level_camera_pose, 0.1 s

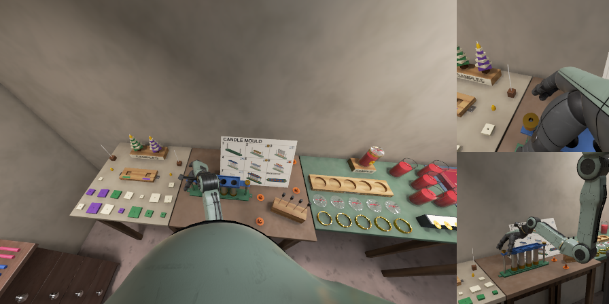R -206 753 443, -54 84 5, 10 0 99, 115, tips 19 -13 147, 30 124 149, 8 125 150, -13 49 79. Base. Camera 923, 0 78 63, 100 0 0
R449688361446584505510500599115t500500500i500500500m500500500r500500500 B500500500

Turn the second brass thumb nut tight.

R449688361446584505510500599113t500508502i501497501m500498500
